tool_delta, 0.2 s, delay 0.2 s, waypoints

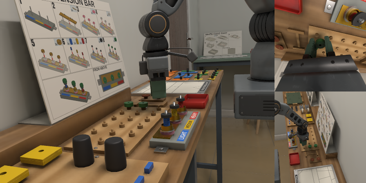R 49 147 709, 1 100 0, 4 0 -100, 27. Camera 202, -1 19 98, 100 8 0

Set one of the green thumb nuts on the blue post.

R498546477500500432490
